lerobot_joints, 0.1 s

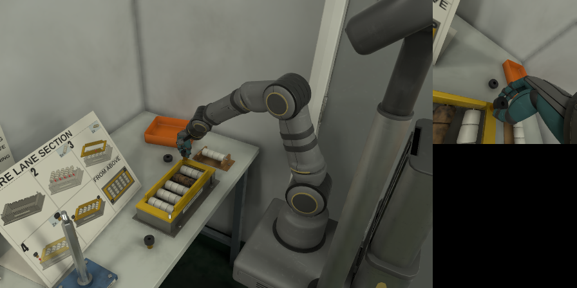R joints -5 15 -15 116 -27 17 44, 510 -97 852, 0 1 -100, 88 -48 -1, 21, tips 13 23 104, 21 57 105, 6 57 105. Torso joints 448. Base. Camera -45 705 1582, 39 -72 -58, -87 -49 3
{"j1.pos": -4.6, "j2.pos": 14.7, "j3.pos": -15.2, "j4.pos": 115.7, "j5.pos": -27.3, "j6.pos": 17.2, "j7.pos": 43.8, "grip.pos": 27, "thumb_x.pos": 13.0, "thumb_y.pos": 23.1, "thumb_z.pos": 104.2, "index_x.pos": 20.7, "index_y.pos": 57.2, "index_z.pos": 105.4, "middle_x.pos": 5.7, "middle_y.pos": 57.1, "middle_z.pos": 104.7, "t1.pos": 447.8, "forward.pos": 0.0, "left.pos": 0.0, "turn_left.pos": 0.0}

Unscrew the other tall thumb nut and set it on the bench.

{"j1.pos": 31.5, "j2.pos": 15.0, "j3.pos": 17.5, "j4.pos": 115.4, "j5.pos": 0.9, "j6.pos": 13.9, "j7.pos": -8.3, "grip.pos": 8, "thumb_x.pos": 15.3, "thumb_y.pos": 40.8, "thumb_z.pos": 99.0, "index_x.pos": 19.1, "index_y.pos": 47.1, "index_z.pos": 102.8, "middle_x.pos": 5.4, "middle_y.pos": 48.9, "middle_z.pos": 101.7, "t1.pos": 447.7, "forward.pos": 0.0, "left.pos": 0.1, "turn_left.pos": 0.0}
